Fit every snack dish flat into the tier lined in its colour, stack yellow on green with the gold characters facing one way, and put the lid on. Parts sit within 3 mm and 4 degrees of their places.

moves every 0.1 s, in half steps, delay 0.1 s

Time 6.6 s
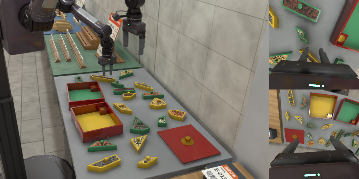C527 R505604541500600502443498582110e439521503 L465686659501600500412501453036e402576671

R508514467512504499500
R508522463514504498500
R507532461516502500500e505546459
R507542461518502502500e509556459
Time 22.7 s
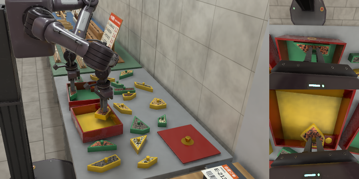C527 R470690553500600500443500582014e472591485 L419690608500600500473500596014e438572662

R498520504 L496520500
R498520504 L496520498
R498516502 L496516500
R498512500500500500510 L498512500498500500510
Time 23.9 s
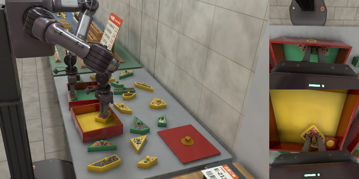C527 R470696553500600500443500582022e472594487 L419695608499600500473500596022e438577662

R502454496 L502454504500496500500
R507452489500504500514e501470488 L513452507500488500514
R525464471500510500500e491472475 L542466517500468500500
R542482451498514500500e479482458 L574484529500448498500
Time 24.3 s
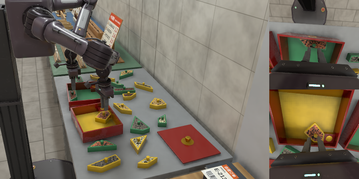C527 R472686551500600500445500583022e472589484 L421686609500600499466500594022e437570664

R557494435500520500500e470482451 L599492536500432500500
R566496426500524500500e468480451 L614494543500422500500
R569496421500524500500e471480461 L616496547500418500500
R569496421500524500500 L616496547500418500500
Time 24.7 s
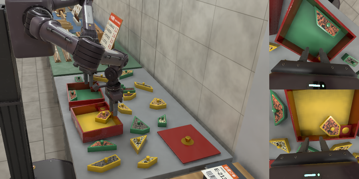C527 R485685536500600500459500591036e466585474 L445684618500600499422500562036e431566672

R567496421500524498500 L616498545500418500500
R567498421500524498500 L614500545500418498500
R567500421500524500500 L614500545500420498500
R566502426500524500500 L612502545502422500500
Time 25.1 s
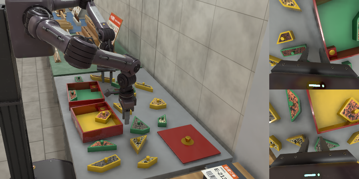C527 R501684518500600500476500597036e460582467 L471684628500600499400500503036e431570674

R559504435500522500500 L600504540502428500500
R548504444498518498500 L584504532500440498500
R530504464498512498500 L555504524500462498500
R514502482 L526502515500480498500
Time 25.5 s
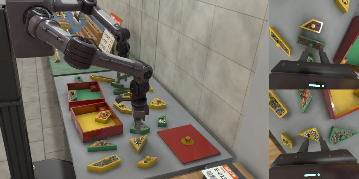C527 R514686504500600500491500600036e459582466 L492685635500600500411500455036e435576667

R503498494500502500500 L507500507500492498500
R498498498
hold
hold
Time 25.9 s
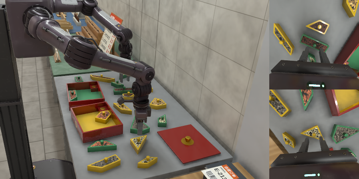C527 R515686503500600500493500600036e460582467 L494686636500600500414500449036e436578665

R498508502500500498500 L498510500
R498520502 L496522500502500500500
R498530502 L494534501
R496536502e516512518 L496538500
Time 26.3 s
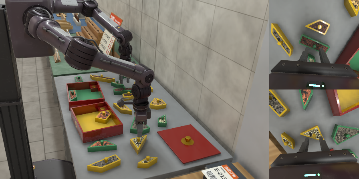C527 R515690503500600500493500600036e460583467 L494689636500600500414500449036e437579664

R496534502e516512518 L496538500
R498528500e512514515 L496532500
R496522500e512508513 L496522500
R496512500500500500464e509506511 L496514500500500500464
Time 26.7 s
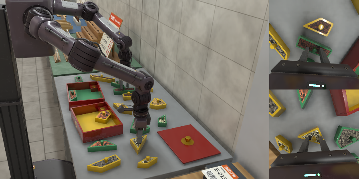C527 R515697503500600500493500600036e462586470 L494697636500600501414500449036e437584662

R498502500
R498500500
hold
hold
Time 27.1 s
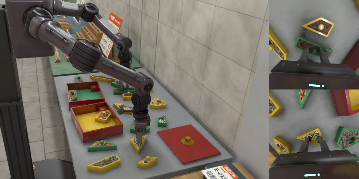C527 R515699503500600500493500600029e463586470 L494699636500600501414500449031e438586661

hold
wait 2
R498496500 L498496502
R498484500 L498484500
R496466502 L498468500
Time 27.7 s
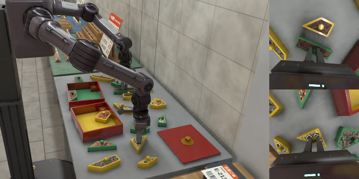C527 R515699503500600500493500600014e463586470 L494698636500600501414500449014e438586661

R496444500 L496446500
R494428503500498498500 L492430499500498500500
R484428504500490500500 L481428496500490500500
R468438506500478500500 L466438488498478500500
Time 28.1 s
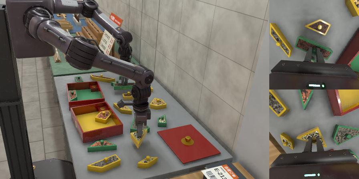C527 R515688503501600500493500600014e460582467 L494688636500600501414501449014e436579665

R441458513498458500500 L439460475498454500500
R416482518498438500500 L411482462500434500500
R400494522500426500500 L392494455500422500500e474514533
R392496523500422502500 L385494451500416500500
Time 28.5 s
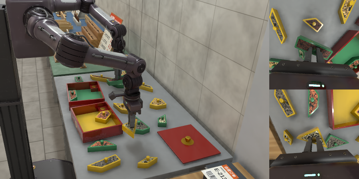C527 R503679505501600499462501593014e452579460 L481679631500600500435501424014e431576674

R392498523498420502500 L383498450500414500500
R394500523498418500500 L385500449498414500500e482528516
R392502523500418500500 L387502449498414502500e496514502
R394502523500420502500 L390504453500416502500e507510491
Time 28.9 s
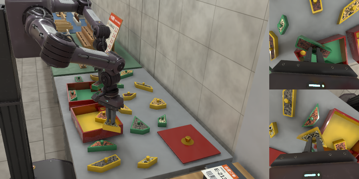C527 R480679510501600499415501553014e443577455 L456678619501600500494500400006e425581680

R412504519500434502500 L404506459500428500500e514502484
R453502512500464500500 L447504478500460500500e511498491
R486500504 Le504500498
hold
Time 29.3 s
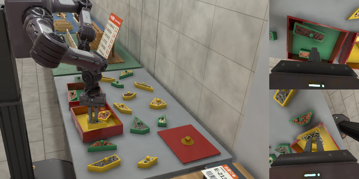C527 R462679514501600500400501509014e439576453 L437679611501600501542500409000e427582678

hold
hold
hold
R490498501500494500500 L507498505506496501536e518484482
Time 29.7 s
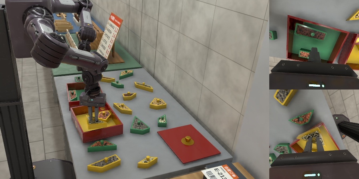C527 R462680514500600500400500509014e439576453 L438679611500600501543501410000e427582678

R482498504500488500500 L522498512515492504500e538466461
R474500505500484500500 L536500518523486507500e551458438
R471502508500480500500 L543502523529484509500e555458421
R475502507500484500500 L535502520523486507500e539470435
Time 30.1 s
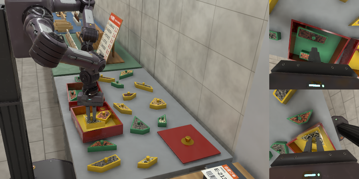C527 R459680515500600500400500501014e438576452 L443679613497599511548511413000e434576669

R482500504500490500500 L520502512515492504500e523482457
L507500507506496501500
R494498503
hold
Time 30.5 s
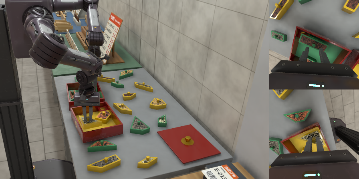C527 R456680515500600500400500493014e438576452 L448680616491597523553524419036e440571659

hold
L498510502500502498500
L497522506502502496500
L493532509501500494500
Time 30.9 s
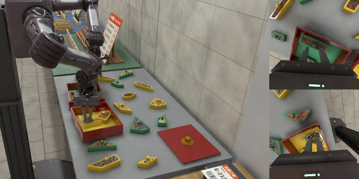C527 R456680515500600500400500493014e438576452 L448681616492597523553523419036e440572659

L493536511
L495536511500502498500
L495532509500502498500
L497522506
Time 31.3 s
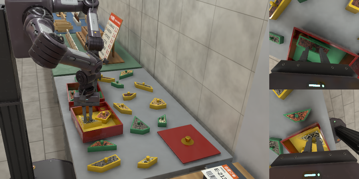C527 R456680515500600500400500493014e438576452 L448689618495597524553523419036e440577659

L497512504
L496506502
hold
hold
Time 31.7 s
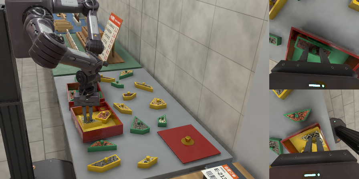C527 R456680515500600500400500493014e438576452 L447692619495597523553522418036e439579659

L498498500500500500464
hold
hold
L498498502
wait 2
